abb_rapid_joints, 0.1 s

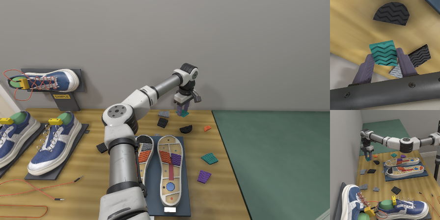R joints 2 93 85 68 92 95 89, 768 -366 875, 5 2 -100, -36 93 0, 45. Torso joints 562. Base. Camera 249 -35 1365, 72 -32 -62, -40 -91 0
MoveAbsJ [1.6,93.0,85.3,67.9,92.2,95.2,89.4], vmax, fine, tool0;
g_MoveTo 44.7;
Set_torso [561.8];
Set_base [0.0,0.0,0.0];

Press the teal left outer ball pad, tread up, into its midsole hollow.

MoveAbsJ [-1.8,93.2,84.9,75.2,91.2,96.8,68.1], vmax, fine, tool0;
g_MoveTo 36.2;
Set_base [-0.1,0.3,0.0];
